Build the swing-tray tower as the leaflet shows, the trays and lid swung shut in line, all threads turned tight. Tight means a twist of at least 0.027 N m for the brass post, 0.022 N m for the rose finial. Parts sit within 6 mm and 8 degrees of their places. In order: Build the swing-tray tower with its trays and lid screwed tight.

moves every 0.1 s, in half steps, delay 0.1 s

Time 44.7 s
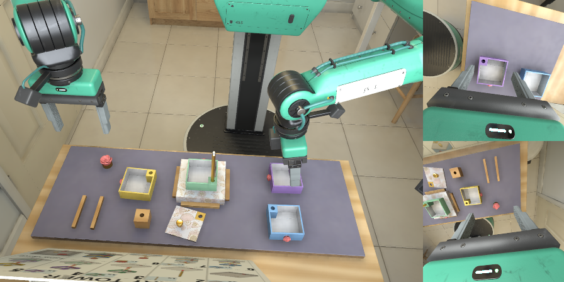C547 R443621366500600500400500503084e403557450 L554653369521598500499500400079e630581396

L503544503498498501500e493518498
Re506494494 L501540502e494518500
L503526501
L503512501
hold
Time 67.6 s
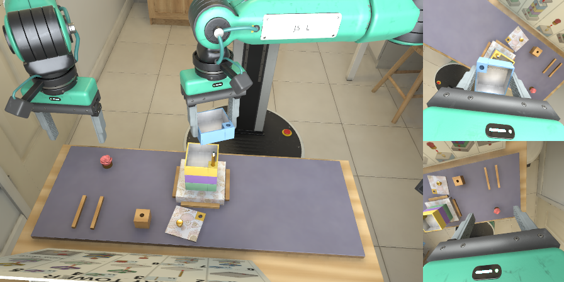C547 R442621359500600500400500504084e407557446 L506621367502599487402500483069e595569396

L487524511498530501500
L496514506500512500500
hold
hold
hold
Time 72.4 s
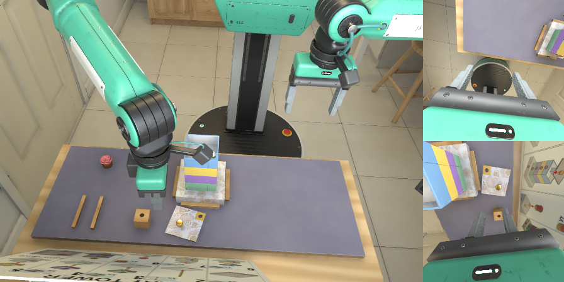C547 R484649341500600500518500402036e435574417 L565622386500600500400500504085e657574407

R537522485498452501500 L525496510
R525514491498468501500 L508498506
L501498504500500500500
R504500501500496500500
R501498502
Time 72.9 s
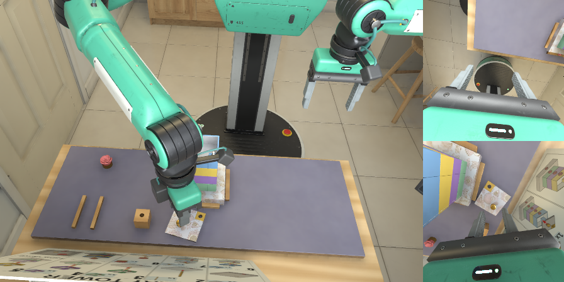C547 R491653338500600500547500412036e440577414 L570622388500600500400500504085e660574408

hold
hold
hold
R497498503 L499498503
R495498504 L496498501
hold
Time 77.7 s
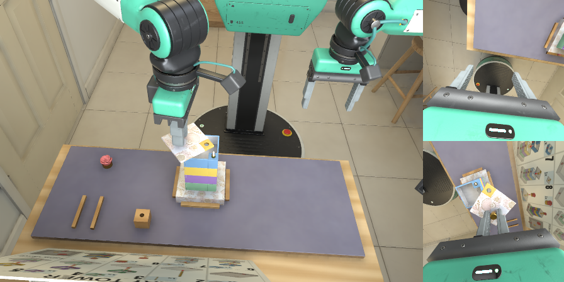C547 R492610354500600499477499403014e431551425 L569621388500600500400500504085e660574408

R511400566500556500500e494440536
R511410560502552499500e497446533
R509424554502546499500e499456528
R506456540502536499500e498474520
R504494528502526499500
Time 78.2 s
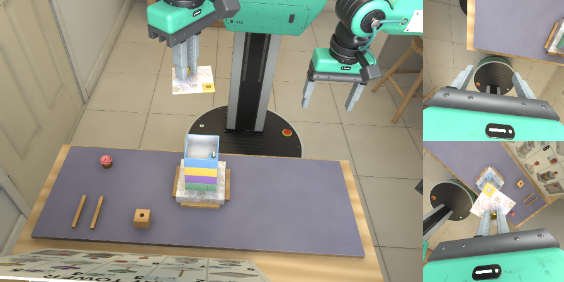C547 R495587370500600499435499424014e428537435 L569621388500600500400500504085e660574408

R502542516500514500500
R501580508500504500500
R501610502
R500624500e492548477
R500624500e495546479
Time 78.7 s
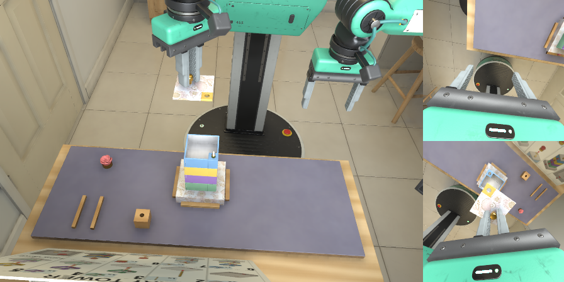C547 R495599373500600500427500432014e425541435 L569621388500600500400500504085e659574408

R499608503e496546478
R499580504e498534484
R501550502
R501522502
hold
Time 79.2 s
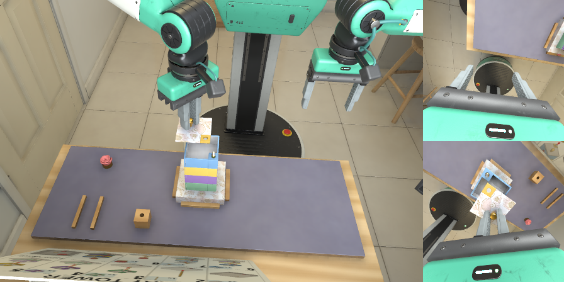C547 R495624373500600500427500432014e424550430 L569621388500600500400500504085e660574408

R501498502
hold
R503498501
R510500492501502502500
R519502483501502504500
R522504479
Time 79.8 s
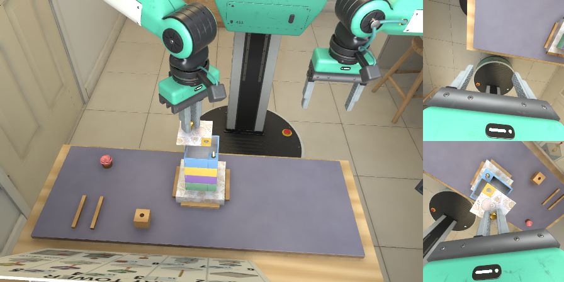C547 R497626372499600500426500433014e427550428 L569621388500600500400500504085e660574408

R519506483
R509508490
R502510499
R499510503
R499510503
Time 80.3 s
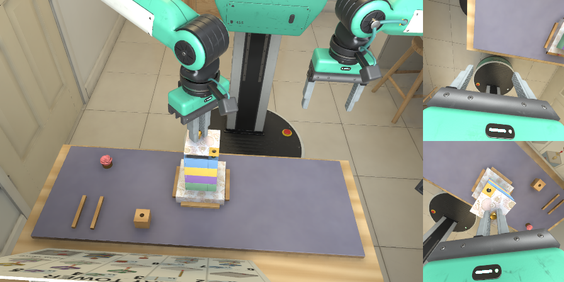C547 R500628369498600501426499433014e430552425 L569621388500600500400500504085e659574408

R501510502
R501508502
R501504502
R499502503
hold
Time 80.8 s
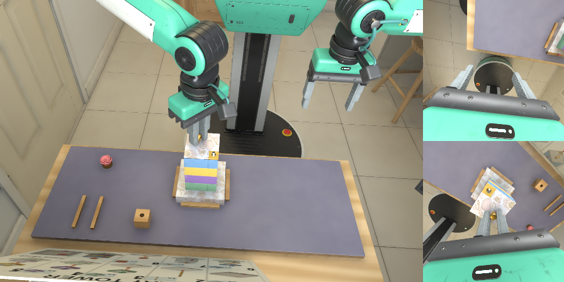C547 R500630369498600501426499433014e430553425 L569621388500600500400500504085e660574408

R501500502
hold
hold
R501500502500500500518
hold
hold
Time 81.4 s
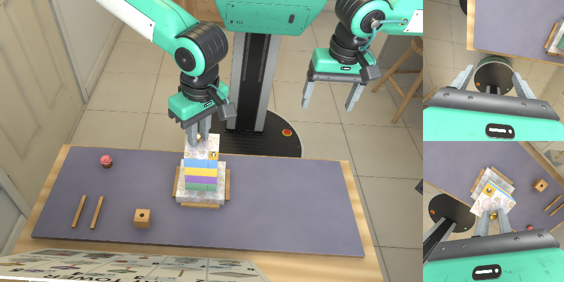C547 R500631369498600501426499433032e430553425 L569622388500600500400500504085e660574408

hold
R499490503500500500518
R499478503
R491474503500494500500
R477482506498484501500
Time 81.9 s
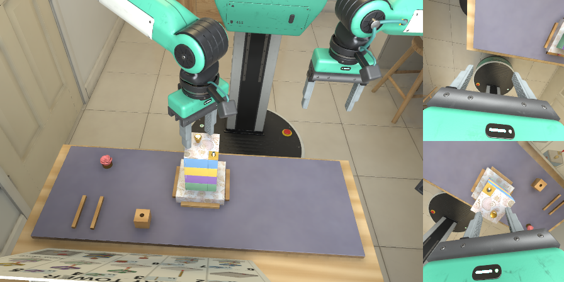C547 R499628369498600501427499431050e429552426 L569621388500600500400500504085e660574408

R455502510498470501500
R431522514500456500500
R410536517502444499500e439530538
R400544518500436500500e436532546
R401548520500436500500
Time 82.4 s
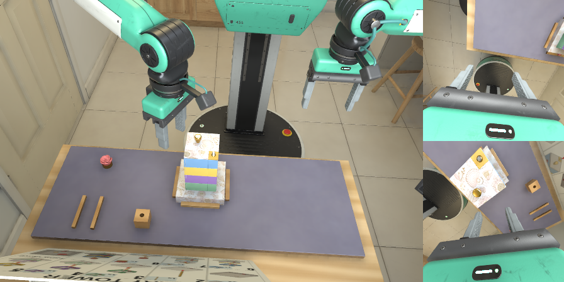C547 R481634372499600500461499408050e416557435 L569621388500600500400500504085e660574408

R401552520500436500500
R400552518500434500500
R399552519500434500500
R405550519500438500500e458534549
R413548518501442502500e468526541
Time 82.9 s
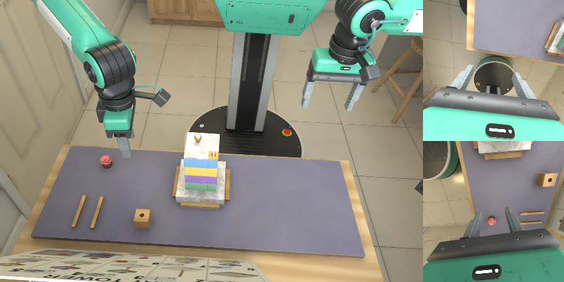C547 R457646377500600499513499401050e403566447 L569621388500600500400500504085e660574408

R429538515501452502500e477520531
R451526511501466502500
R473512507500482500500
R491504503500492500500
hold
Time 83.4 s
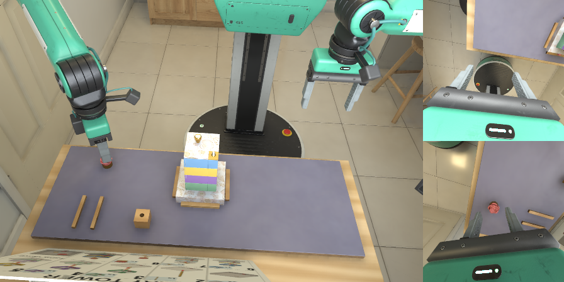C547 R443654379500600500543500410050e397571456 L569621388500600500400500504085e660574408

hold
hold
R501496502
hold
R503496501
R503496501
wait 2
R501508502500500500497
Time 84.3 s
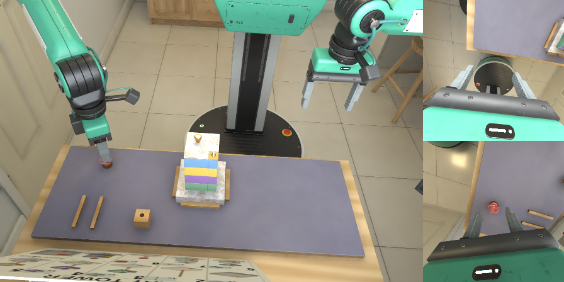C547 R443654379500600500544500410050e397571456 L569621388500600500400500504085e659574408

R501522502
R502538499
R502544499500500500497
R501538502
R501526502500500500497
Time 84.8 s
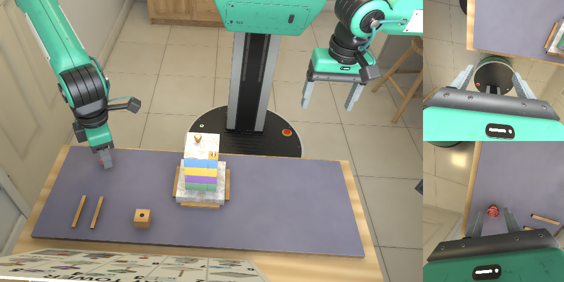C547 R443662379500600500544500410044e398575454 L569621388500600500400500504085e659574408

R501510502
R501502502498500501497
hold
R503496503500500500497
hold
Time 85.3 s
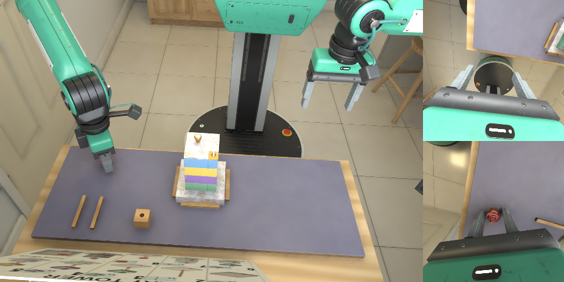C547 R443665379500600499544499410038e398575454 L569621388500600500400500504085e659574408

R503498501500500500497
R501498502
R501498502500500500497
hold
R501498502500500500497
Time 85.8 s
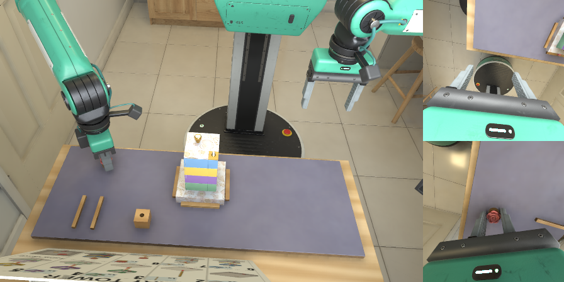C547 R443665379500600500544500410029e398575454 L569621388500600500400500504085e659574408

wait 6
R501500502
hold
hold
R503484501
R503464501
R508430499498496501500e501470504
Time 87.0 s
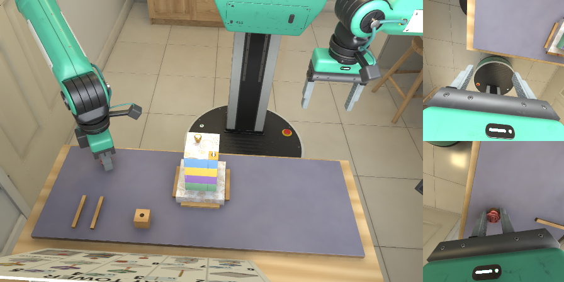C547 R443663379500600500544500410027e397575454 L569622388500600500400500504085e659574408

R518404498500488500500
R535390492501476502500
R552394486501464502500
R570408477500450500500 L503500501
R582424475500442500500e541464449
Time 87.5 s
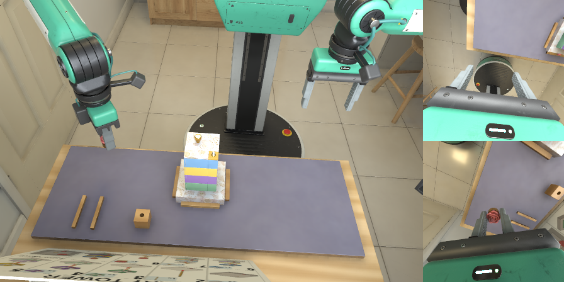C547 R451639376500600500561500421027e401565451 L569621388500600500400500504085e660574408

R590442472501436502500e551468440
R594456471501434502500e556476436
R596470472500432500500e560486434
R598478472500430500500e564490435
R597484470500428500500e568494435
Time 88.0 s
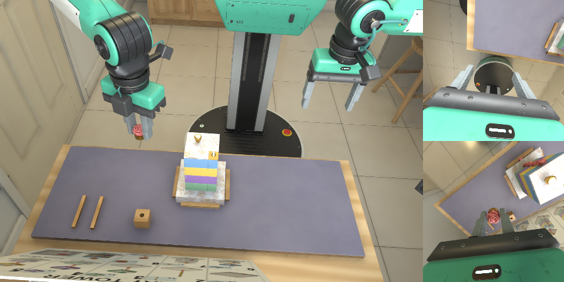C547 R472627369500600500593500463027e411559439 L569622388500600500400500504085e660574408

R599486469500428500500
R599488469498428501500
R598490472498430501500
R591494474500434500500
R579498476500442500500
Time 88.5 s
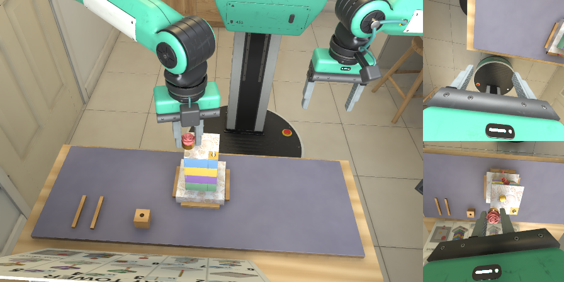C547 R498625360500600500596500526027e429559423 L569622388500600500400500504085e660574408

R557504482498458501500e554506468
R535508490498474501500
R514504497
hold
R499498503499500498500
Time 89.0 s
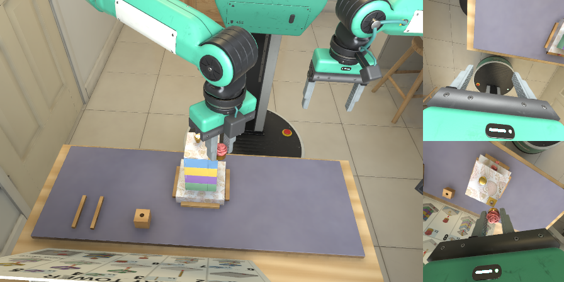C547 R511626356499600500582501557027e440560416 L569622388500600500400500504085e660574408

hold
hold
R493500511500494500500
R486502520500486500500
R484504521500484500500
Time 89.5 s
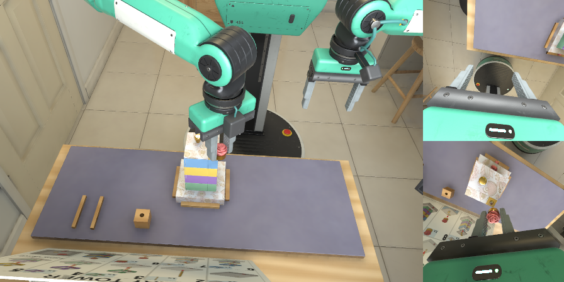C547 R510626357500600500581500559027e438561417 L570622388500600500400500504085e660574408

R486506515500484500500
R493506509
R498506505
R501506502
R501506502
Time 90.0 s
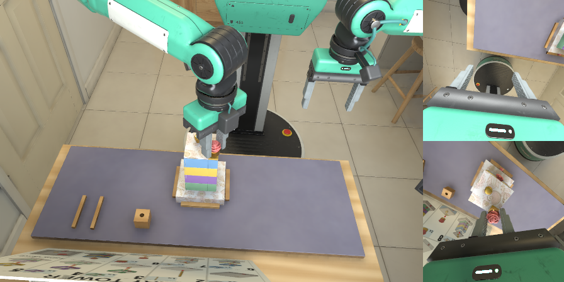C547 R508628360500600500575500566027e436562418 L569622388500600500400500504085e660574408

R499504503
R499504503500508500500
R501504502500550500500
R501504502500594500500e506490500
R499502503499620498500
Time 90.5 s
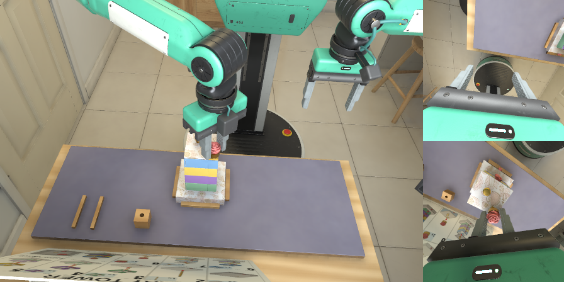C547 R508629360500600500588500547027e436561418 L569622388500600500400500504085e660574408

R499502503499626498500
R499502503499626498500e510484499
R501502502500626500500
R501502502499626498500
R499500503499624498500e511482500
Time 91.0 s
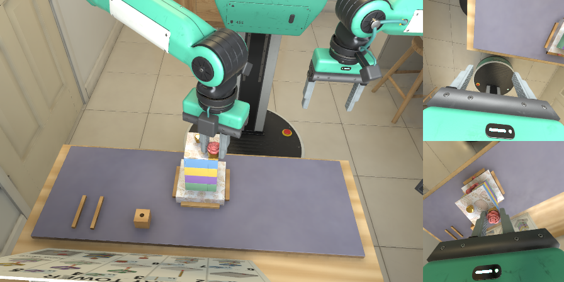C547 R508629360500600499587500451027e437557419 L569621388500600500400500504085e660574408

R499500503501626497500
R499500503501626497500
R499500503499624498500e513480500
R499500503500624500500
R499500503500624500500
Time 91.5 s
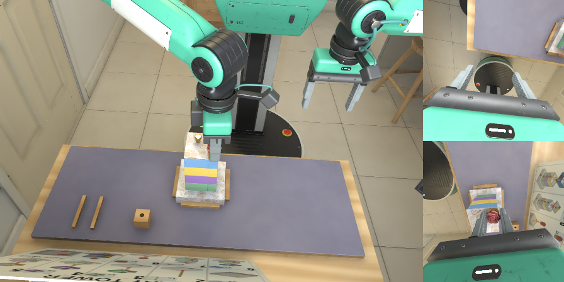C547 R508629359500600499483499401027e440550419 L569621388500600500400500504085e660574408

R499500503499626498500e517478500
R499500503499626498500
R499500503499624498500
R499500503500624500500e522476501
R499500503500624500500
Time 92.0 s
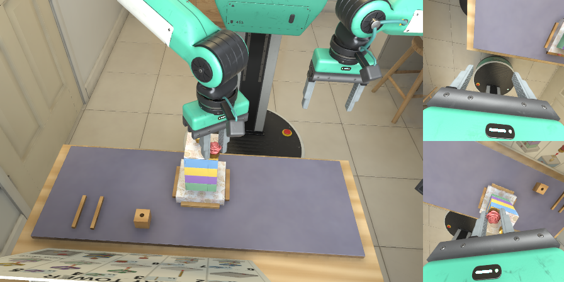C547 R508629359500600500407500462027e443545420 L569622388500600500400500504085e660574408

R499498503499624498500
R499498503499624498500e508494499
R499498503499624498500e503504497
R499498503499624498500e501508496
R499498503499624498500e503504497
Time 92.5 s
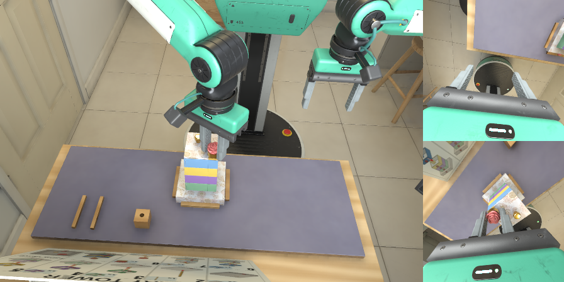C547 R508629359500600500434500575027e446541421 L569622388500600500400500504085e660574408

R499498503499624498500e503504497
R499498503499624498500
R499498503501616497500
R501498502500574500500
R499498503500530500500
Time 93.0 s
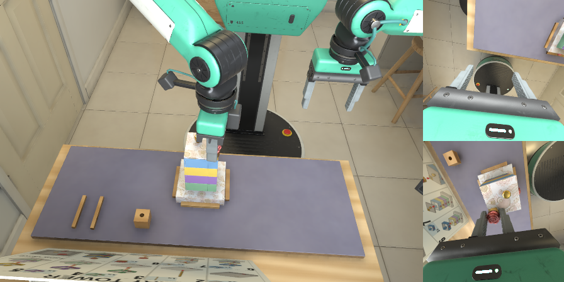C547 R508629360500600500526500597027e447539422 L569622388500600500400500504085e660574408

hold
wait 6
R499498503500500500508
hold
hold
hold
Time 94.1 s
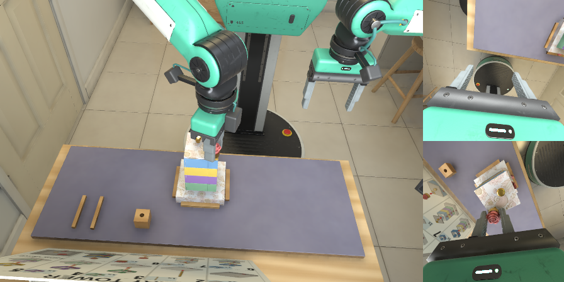C547 R508629360500600500538500592027e448538422 L569622388500600500400500504085e660574408

hold
hold
R499498503500474500500
R499498503500428500500
R499498503501392502500
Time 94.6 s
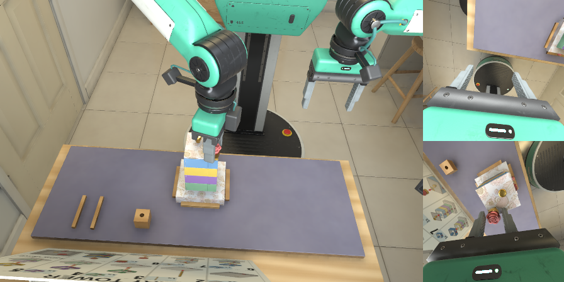C547 R508629360500600500525500597035e447538422 L569622388500600500400500504085e660574408

R499498503499380503500
R501498502498378501500
R501498502500378500500e488530491
R499498503501378502500
R501498502499380503500
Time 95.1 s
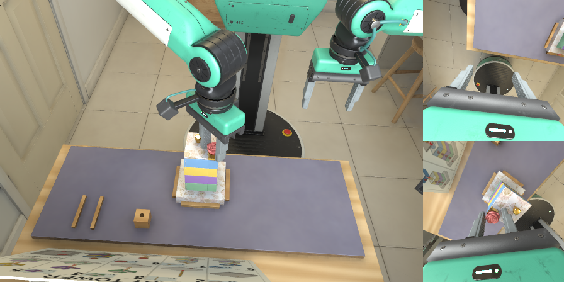C547 R508629360500600500420500560035e442547420 L569622388500600500400500504085e660574408

R501500502501380502500
R499500503500378500500e493526492
R499498503500378500500
R501496502498378501500
R501498502501378502500
